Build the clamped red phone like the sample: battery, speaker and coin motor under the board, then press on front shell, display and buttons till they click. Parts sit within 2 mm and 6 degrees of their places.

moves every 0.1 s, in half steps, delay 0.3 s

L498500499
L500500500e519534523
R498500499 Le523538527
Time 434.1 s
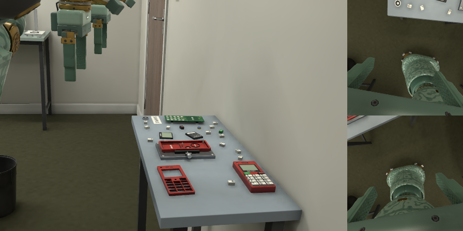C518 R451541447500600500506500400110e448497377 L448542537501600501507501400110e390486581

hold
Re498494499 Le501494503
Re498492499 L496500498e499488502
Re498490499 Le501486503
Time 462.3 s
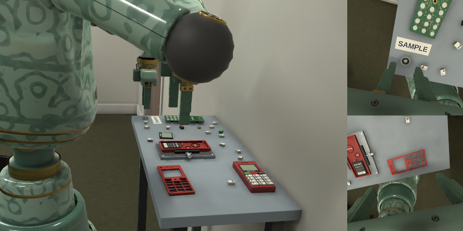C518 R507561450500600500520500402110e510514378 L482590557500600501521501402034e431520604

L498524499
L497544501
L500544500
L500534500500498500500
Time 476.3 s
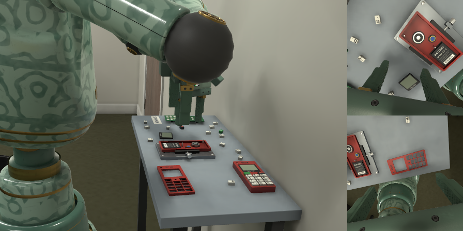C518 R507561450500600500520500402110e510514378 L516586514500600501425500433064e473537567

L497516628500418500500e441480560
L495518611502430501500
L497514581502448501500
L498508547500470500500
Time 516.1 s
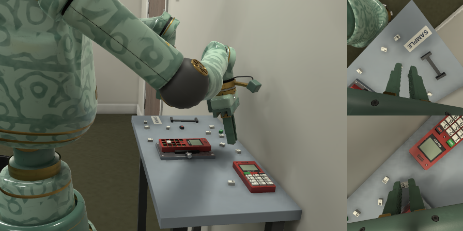C518 R542587484527596493472501404014e507536420 L496578544500600500569500573015e446528596

R409512506500460500500
R446510504500476500500
R476504501
hold
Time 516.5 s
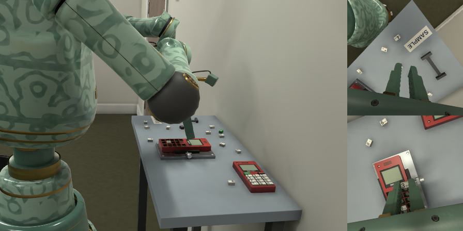C518 R517587486527596503510500400014e503541412 L495578544500600500569500573015e446528596

hold
hold
R500500500
hold
hold
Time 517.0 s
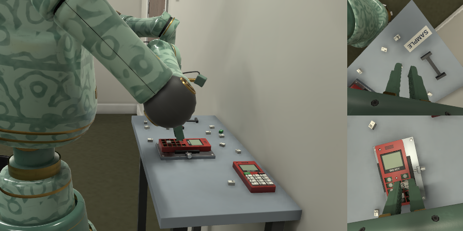C518 R510589486526596506520500402014e502543412 L496578544500600500569500573015e446528596

R498508499
R498516499
R501516498
R501512498
R500510500
R498508499
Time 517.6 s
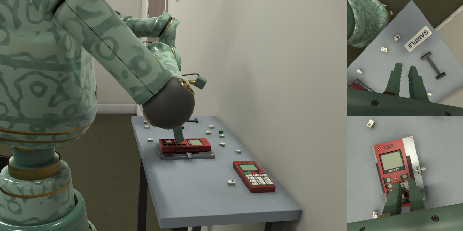C518 R510590486527596505520500402014e501544411 L496578544500600500569500573015e446528596

R498504499
R500502500
hold
hold
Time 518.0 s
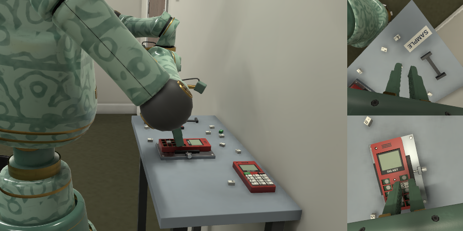C518 R510593486526596506520500402014e500544411 L495578544500600500569500573015e446528596

R500500500500500500510
R500500500500500500506
hold
hold
R499492502
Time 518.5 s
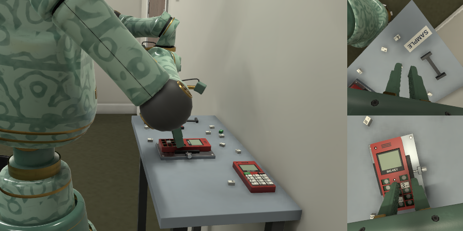C518 R511593486526596505520500402023e500544411 L495578544500600500569500573015e446528596

R499480502
R499480508496500516500
R496494520490500546500
R495506524490500550500
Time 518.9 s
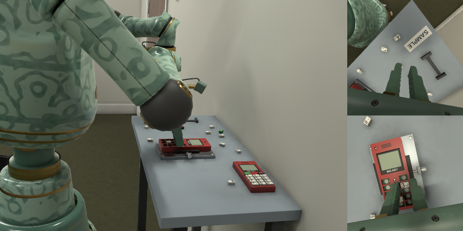C518 R510592486526596505520500402020e500544411 L496578544500600500569500573015e446528596

R496512514496500526500
R497518501
R497522497
R499524497
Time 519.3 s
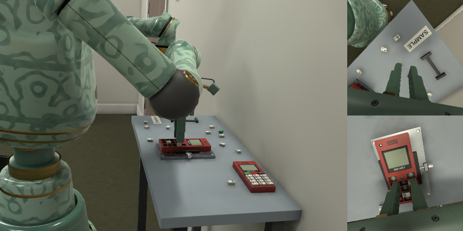C518 R510591490500600500520500402020e503541418 L496578544500600500569500573015e446528596

hold
hold
hold
R499496497
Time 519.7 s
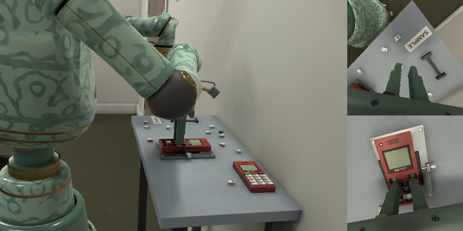C518 R510593490500600500520500402020e503541419 L495578544500600500569500573015e446528596

R502472501500500500500
R514468504502498496500
R529480503503496493507
R560488506506492485500
R591490510508490480500
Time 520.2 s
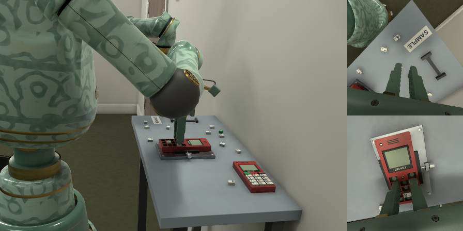C518 R510592490500600499520499402020e504540419 L496578544500600500569500573015e446528596

R604494511509488478500
R604498511508488475500
R604504511506488474500
R601510512508488475500
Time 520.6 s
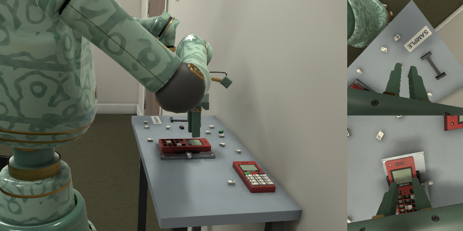C518 R523587491510599503525501403027e506538419 L496578544500600500569500573015e446528596

R579512509506490481500
R552508506504494486500
R524504504
R508500501502498496500
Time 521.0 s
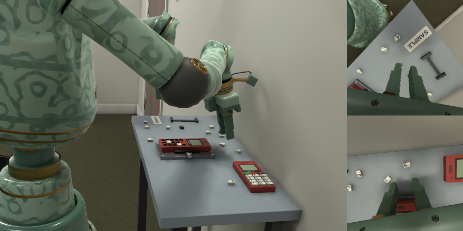C518 R546588494526596510534501406027e507536420 L495578544500600500569500573015e446528596

hold
hold
hold
hold
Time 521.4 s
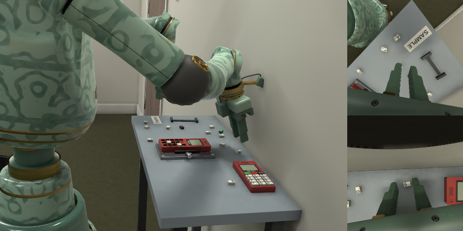C518 R553589495531594513537500407027e508535421 L495578544500600500569500573015e446528596

R498500499
R497500501
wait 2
R498498499
hold
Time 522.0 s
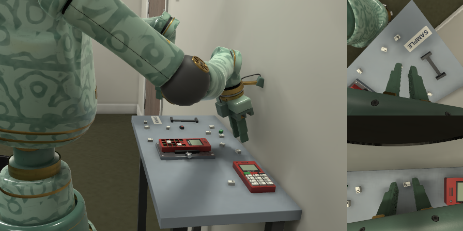C518 R553589495532594513537500407027e508535421 L496578544500600500569500573015e446528596

R499502497
R498520499
R500536500
R500538500
R498528499
R498516499
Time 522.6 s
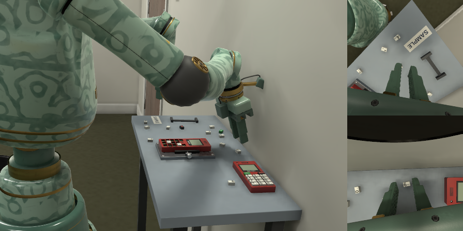C518 R553591495532594513537500407027e507536421 L496578544500600500569500573015e446528596

R498508499
hold
hold
R500498500
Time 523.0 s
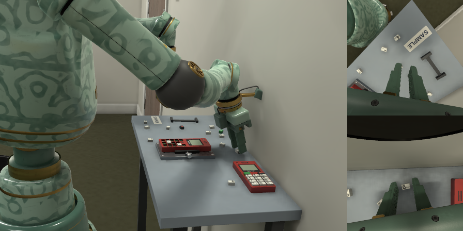C518 R553597495532594513537500407027e506538422 L496578544500600500569500573015e446528596

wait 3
R500498500500500500493
hold
R498500499500500500493
R498500499
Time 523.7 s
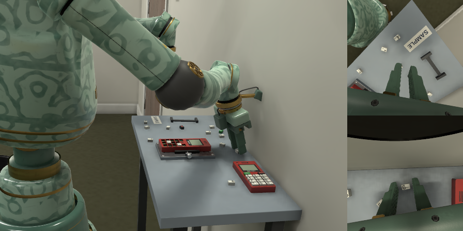C518 R553598495532594513537500407027e506538422 L496578544500600500569500573015e446528596

R498500499500500500494
hold
R500490500
R501470498
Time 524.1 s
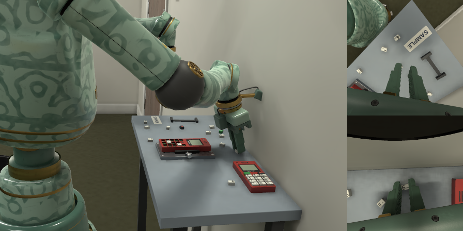C518 R553598495532594513537500407015e506538422 L496578544500600500569500573015e446528596

R494456498500502500500
R481456494500504500500
R453464489500506500500
R420474484500510500500
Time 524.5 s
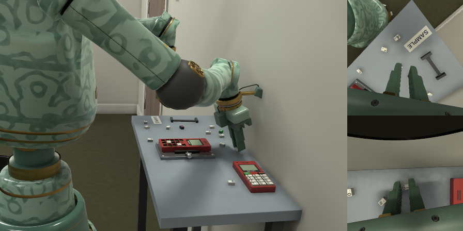C518 R553595495532594513537500407014e506537422 L496578544500600500569500573015e446528596

R398484479500512500500
R391492476500512500500e478528474
R391500476497512501500e475528481
R390508478497512501500e468532489
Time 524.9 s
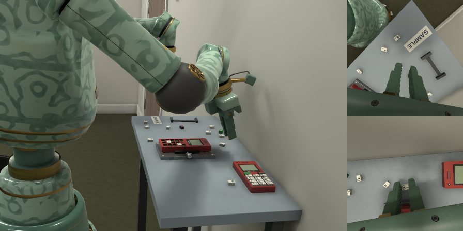C518 R542587493532594512533500406014e505539416 L496578544500600500569500573015e446528596

R404512482499512502500e466530493
R428512485499510502500
R456508491
R482504497
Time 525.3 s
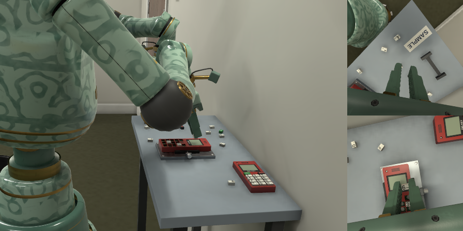C518 R519587488534594508525500403014e499545412 L496578544500600500569500573015e446528596

hold
hold
hold
hold
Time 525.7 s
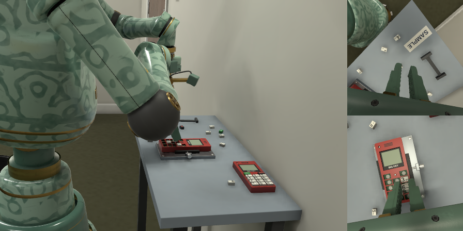C518 R508589485533594507520500402014e495549411 L495578544500600500569500573015e446528596

R500506500
R500512500
R498512499
R498510499
R500512500
R500512500
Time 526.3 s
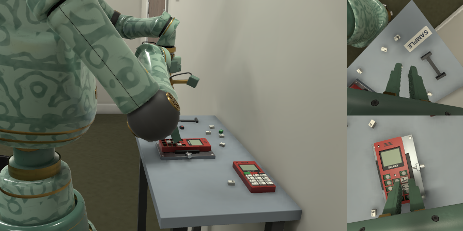C518 R508590485533594507521500402014e495549411 L495578544500600500569500573015e446528596

R498506499
hold
hold
R498502499500500500510
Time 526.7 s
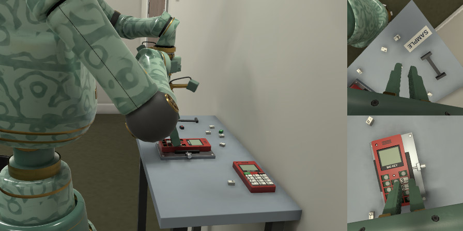C518 R508593486533594507520500402014e494550411 L496578544500600500569500573015e446528596

R498502499500500500506
R500500500
hold
R500496500
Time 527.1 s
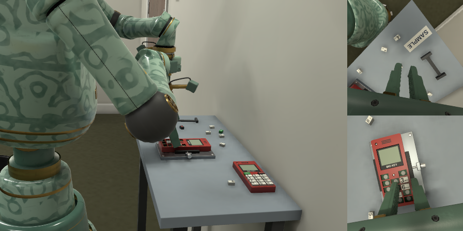C518 R508593485533594507521500402024e494550410 L495578544500600500569500573015e446528596

R500486500
R499478502498500506500
R493490512491500537500
R488504523486500566500
R492510518490500550500
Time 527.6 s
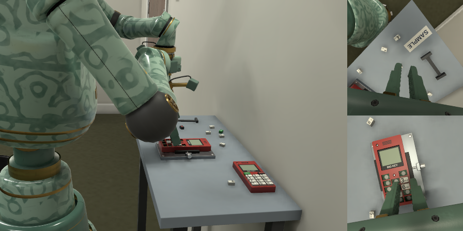C518 R508591485533594506520500402020e494550411 L496578544500600500569500573015e446528596

R495516507
R496520498
R496522498
R496524498
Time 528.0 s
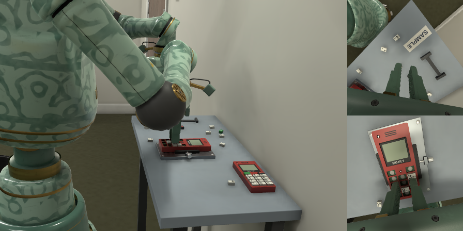C518 R507592489501600499521499402020e497547418 L496578544500600500569500573015e446528596

hold
hold
hold
R498496499
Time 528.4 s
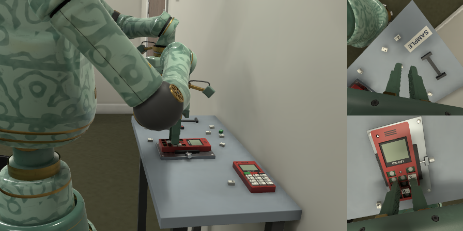C518 R507593489501600499521499402021e497547419 L495578544500600500569500573015e446528596

R502472501500498500500
R515468506501490498500
R531480513500480500507
R567488528502458501500
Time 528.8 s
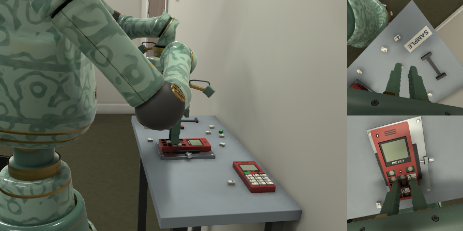C518 R507592489501600499521498402020e497547419 L496578544500600500569500573015e446528596

R599492543502438501500
R612500549501430503500
R611506546502430501500
R587510536501444498500
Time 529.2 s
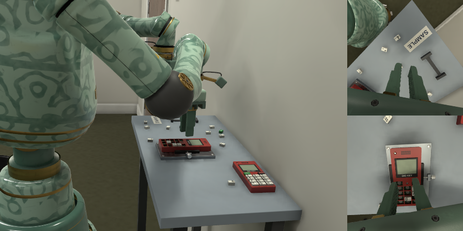C518 R518587494501600499544499410027e501543423 L495578544500600500569500573015e446528596

R557510524501462498500
R530504512501480498500
hold
hold
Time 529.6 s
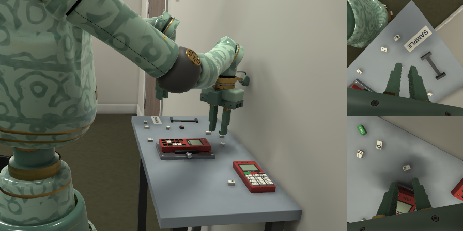C518 R539589503499600500579500438027e505534438 L496578544500600500569500573015e446528596

hold
hold
R500522500
R501542498
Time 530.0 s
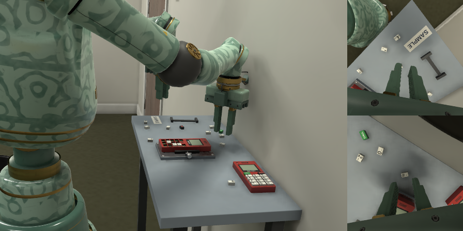C518 R541589504500600500582500443027e505532441 L496578544500600500569500573015e446528596

R498540499
R498530499
R500518500
hold
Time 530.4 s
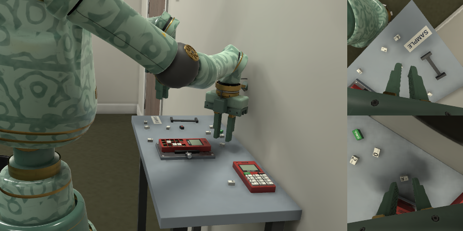C518 R542595504500600500582500442027e504532442 L496578544500600500569500573015e446528596

R500500500
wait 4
R498500499500500500493
hold
hold
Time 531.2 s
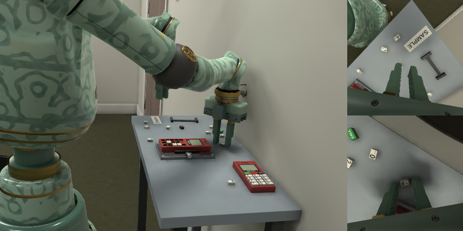C518 R542598504500600500582500442027e503533443 L496578544500600500569500573015e446528596

R500498500500500500493
hold
R500498500500500500494
hold
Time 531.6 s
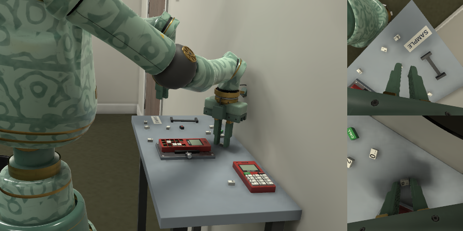C518 R542598504500600500582500442014e503533443 L496578544500600500569500573015e446528596

hold
R500490500
R500470500
R493456495501504498500
R481452488500510500500
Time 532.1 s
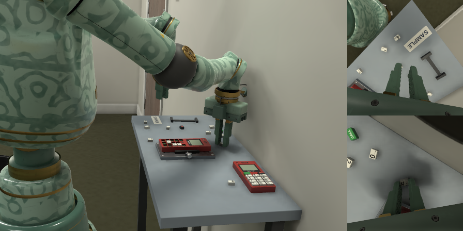C518 R542598504500600500582500442014e503533443 L496578544500600500569500573015e446528596

R455460477502524501500
R426472465500540500500
R404484454499550502500
R397494451498554504500
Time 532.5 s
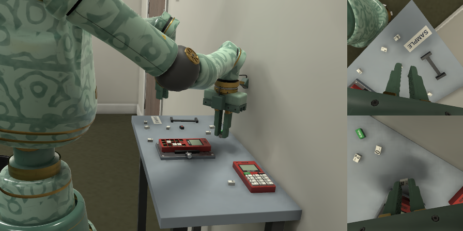C518 R541591503501600501581499441014e504534439 L496578544500600500569500573015e446528596

R397502451498554504500
R397508451499554502500
R407512457499546502500
R431512469498534504500
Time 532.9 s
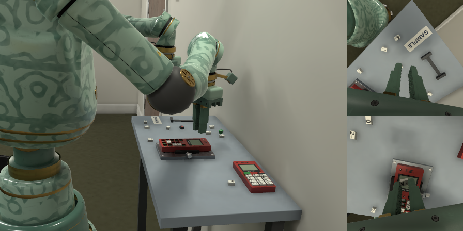C518 R524586495502600501559500419014e501542424 L495578544500600500569500573015e446528596

R460508481498522504500
R482504492
hold
hold
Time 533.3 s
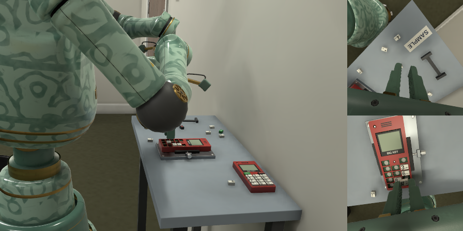C518 R502588485501600500524500403014e498546414 L495578544500600500569500573015e446528596

R500500500
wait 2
R498508499
R498516499
R500516500
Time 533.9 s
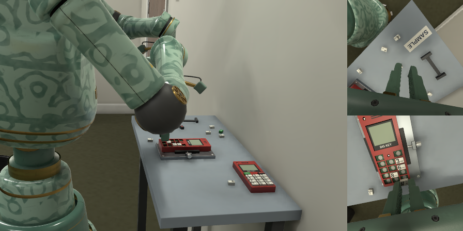C518 R500589484500600500520500402014e498547413 L496578544500600500569500573015e446528596

R500512500
R500510500
R498510499
hold
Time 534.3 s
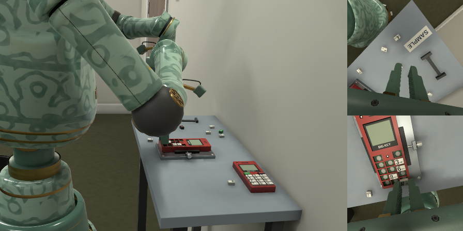C518 R500591484500600500520500402014e496548413 L495578544500600500569500573015e446528596

hold
hold
R500500500500500500510
R500500500500500500506
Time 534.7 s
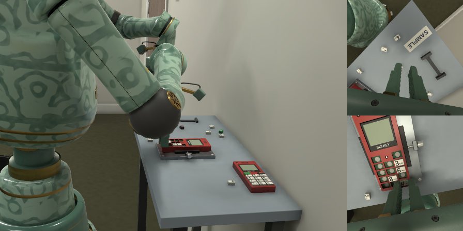C518 R500593484500600500520500402014e495549413 L495578544500600500569500573015e446528596

hold
hold
R498494499
R498484499
R501482507
